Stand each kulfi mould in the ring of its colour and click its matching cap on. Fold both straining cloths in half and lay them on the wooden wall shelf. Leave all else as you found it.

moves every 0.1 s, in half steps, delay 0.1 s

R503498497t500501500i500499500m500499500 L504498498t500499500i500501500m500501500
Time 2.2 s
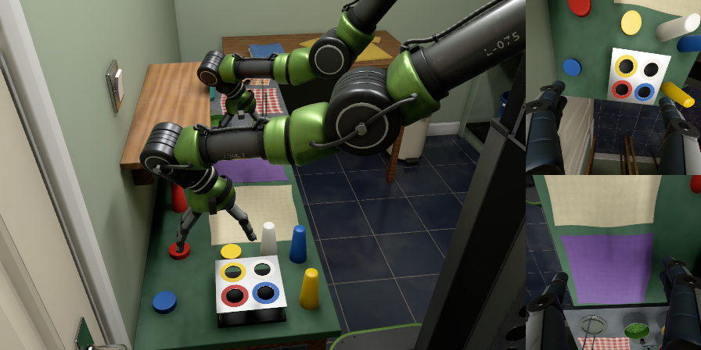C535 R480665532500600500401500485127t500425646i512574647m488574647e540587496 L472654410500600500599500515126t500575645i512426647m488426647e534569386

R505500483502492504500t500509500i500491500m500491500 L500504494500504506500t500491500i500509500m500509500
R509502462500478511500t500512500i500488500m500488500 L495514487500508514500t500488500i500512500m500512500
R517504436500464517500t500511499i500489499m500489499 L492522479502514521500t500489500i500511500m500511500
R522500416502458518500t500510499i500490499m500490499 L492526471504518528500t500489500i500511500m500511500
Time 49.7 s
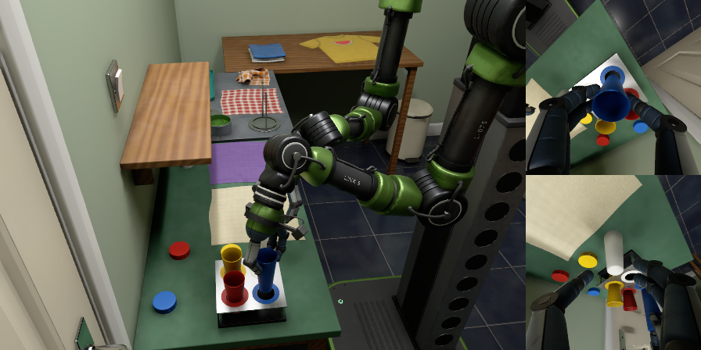C535 R501672448478592466584500445052t500465645i512533647m488534646e578640526 L497663402500600500442500418034t500525645i512474647m488474647e587640425

R487560479t500505500i500495500m500495500 L501540499
R488550483t500505500i500495500m500495500 L501550499
R494530489t500505500i500495500m500495500 L503556500
R498514496t500505500i500495500m500495500 L503552503
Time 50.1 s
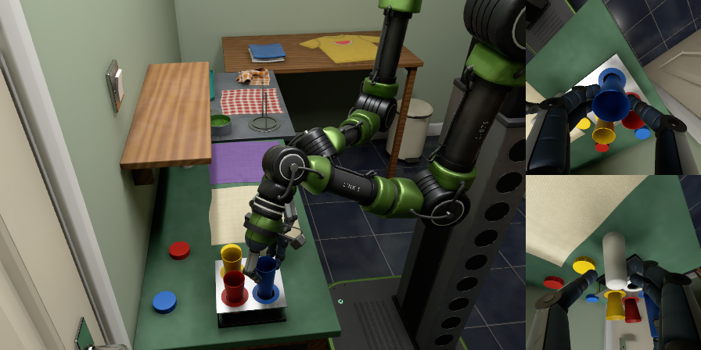C535 R499680445478592467584500445041t500470645i512528646m488529646e577639524 L497671402501600501442501418034t500525645i512474647m488474647e589640425

Rt500505500i500495500m500495500 L503542503
Rt500505500i500495500m500495500 L501528501
Rt500505500i500495500m500495500 L501514501
Rt500505500i500495500m500495500
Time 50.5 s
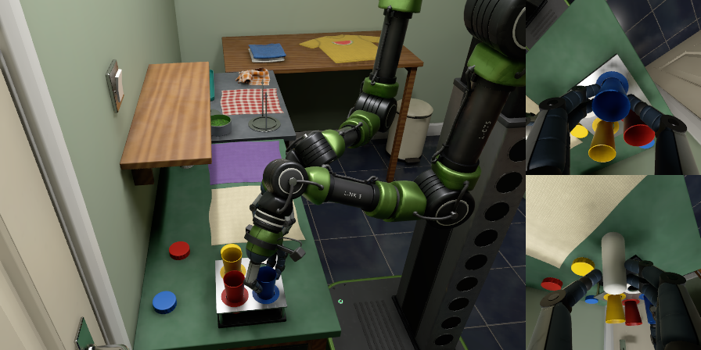C535 R499681445478592466584500445030t500476645i512522647m488523646e577639524 L497677402501600501442501418034t500525645i512474647m488474647e591640425

Rt500505500i500499500m500495500
Rt500499500m500495500
Rt500503499i500497499m500499499 L501498501
Rt500508497i500493498m500496498
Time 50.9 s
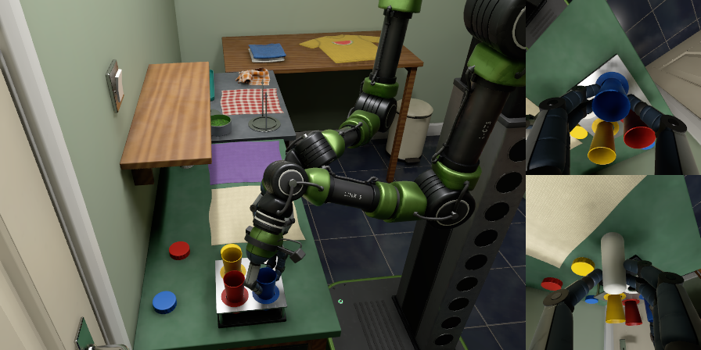C535 R499681445478592466584500445027t500477646i512522647m488520647e577639524 L497677402500600501442501418034t500525645i512474647m488474647e591640425

Rt500511496i500492498m500495498
R501498501t500510497m500494498 Lt500491498i500509498m500509498
R501490501m500493498 L501496501t500497499i500503499m500503499
R501480501499500499500i500491497 L501492501t500501500i500499500m500499500
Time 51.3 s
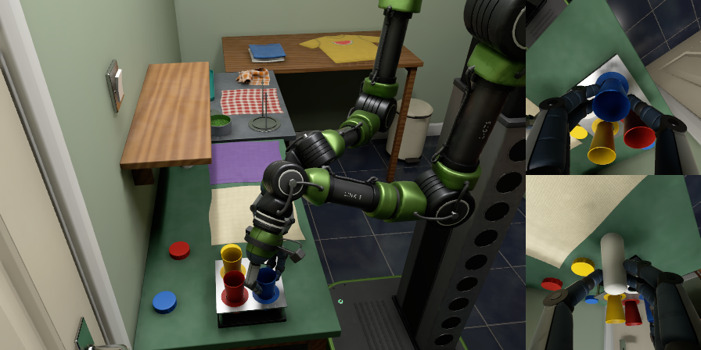C535 R499681445478592466584500445025t500479645i512522647m488520646e577639524 L497677402501600501442501418035t500525645i512474647m488474647e591640425

R502472504493500499500 L501484501t500502500i500498500m500498500
R502470507486498498500 L501474501t500503500i500497500m500497500
R502470510477498498500 L501456501t500504500i500496500m500496500
R503470511470496497500t500510497 L503442503503500500500t500512500i500488500m500489500
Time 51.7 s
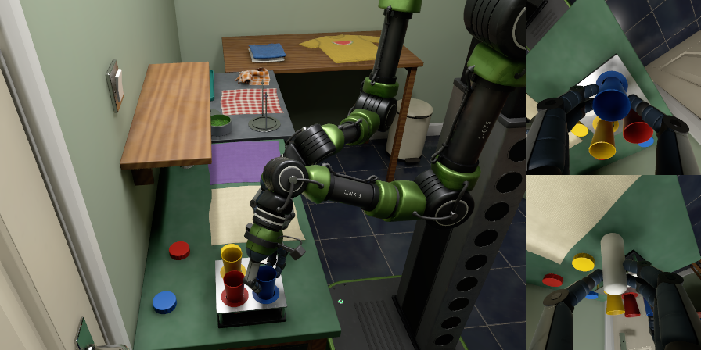C535 R499676446479589460584495446025t500479645i512521646m488520646e578640526 L497673402500600501442501418042t500529645i512471647m488470647e590640425

R503472514465496497500m500492498 L504436504514500502500t500513500i500488500m500489500
R505472515460494495500 L506440508528500505500
R505472518457494495500i500490498 L509448511540500507500
R505470518453494494500i500490497 L510454515547500509500
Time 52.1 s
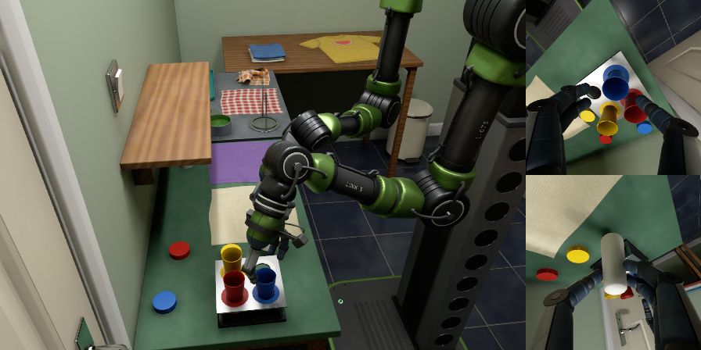C535 R500671448483579440585481451025t500479645i512521646m488520646e583640533 L497663403498599514442510419065t500541645i512460647m488460647e587640424

R505470518452496496500t500511496 L513460518547500509500
R505472518452496496500 L515464522547500509500
R505474518452496496500m500491497 L516470526547500509500
R506476520453496494500i500489497 L518474528548500510500
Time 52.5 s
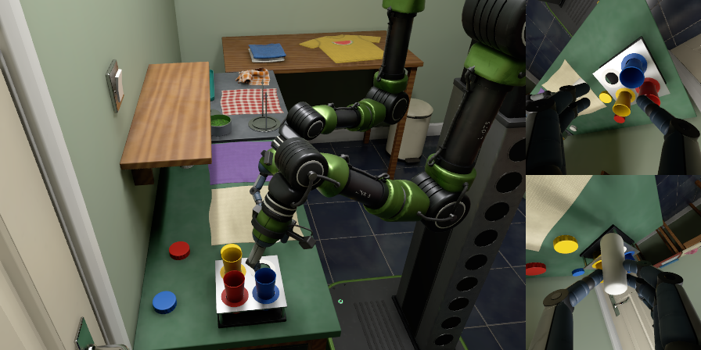C535 R500666450487559420586466461024t500479645i512521647m488520646e591640539 L499657407493591541441530425066t500542645i512459647m488460647e587640422

R506476520453496494500t500512496 L518480531548502510500
R506474517452496496500 L518482531548502510500
R506474517450496494500 L519486532547502511500
R507476515450498494500 L519488532547502511500
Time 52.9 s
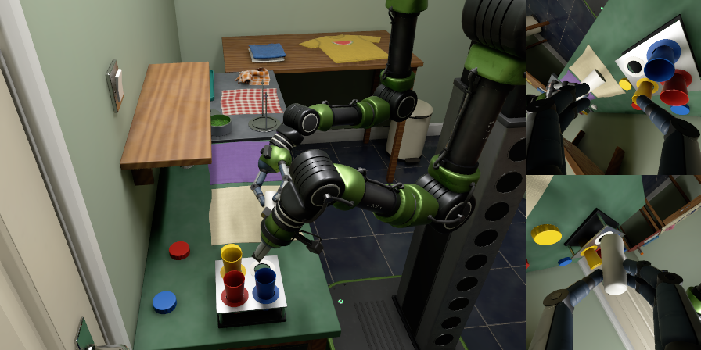C535 R501661453491534406585454475024t500479645i512521647m488520646e597639542 L502653413488575565438546436066t500542645i512459647m488460647e590640422

R507476515450498494500 L519490535547502509500
R509478514453498494500 L518490533547502509500
R507478513453498494500 L518494533547502509500
R507478510453500494500 L518496533547502509500
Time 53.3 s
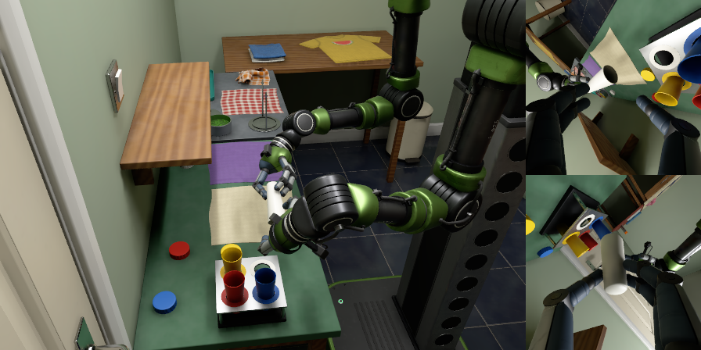C535 R503656455493503400583445493024t500479645i512521647m488520646e601639542 L505651420486550586434560454066t500542645i512459647m488460647e594640423

R507480507456500494500 L516498532548502507500
R509480505459500494500 L515498531548500507500
R509482505462500494500 L512500528550500509500
R509484503466502495500 L511500527548500510500
